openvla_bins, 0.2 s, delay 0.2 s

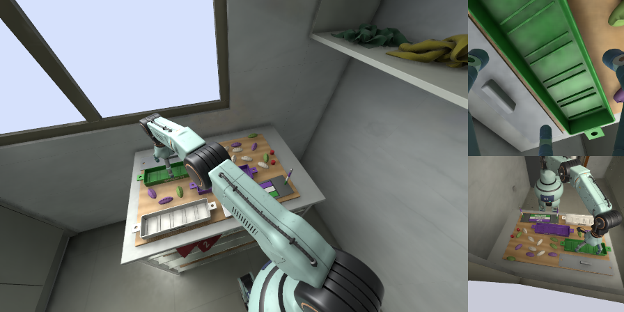R -322 38 826, -2 64 77, -69 55 -47, 135, tips 0 -76 147, 66 37 146, -66 37 146. Base. Camera 1552, 0 -65 -76

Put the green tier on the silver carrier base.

128 135 136 128 128 128 243 128 128 128 128 128 128 128 128 128 128 128 128
